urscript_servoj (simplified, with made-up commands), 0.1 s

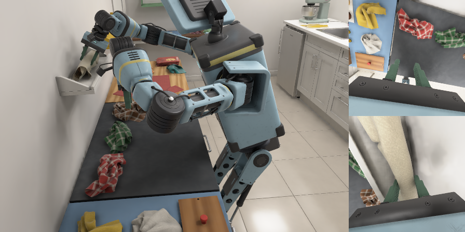R joints 123 24 -76 73 71 -91 -43, 656 -157 1230, 54 -2 -84, 84 1 54, 39. L joints 112 41 -65 106 -79 115 -112, 441 205 1159, 0 0 -100, 1 -100 0, 39. Torso joints 466. Base. Camera 318 1179 1600, -4 -88 -46, -100 7 -4
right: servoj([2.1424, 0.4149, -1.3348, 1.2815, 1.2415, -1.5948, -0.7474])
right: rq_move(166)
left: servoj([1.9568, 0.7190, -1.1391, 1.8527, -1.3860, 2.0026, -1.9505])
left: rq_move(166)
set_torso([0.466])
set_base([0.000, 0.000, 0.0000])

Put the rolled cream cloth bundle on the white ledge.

right: servoj([2.1413, 0.4195, -1.3327, 1.2939, 1.2481, -1.6046, -0.7404])
right: rq_move(180)
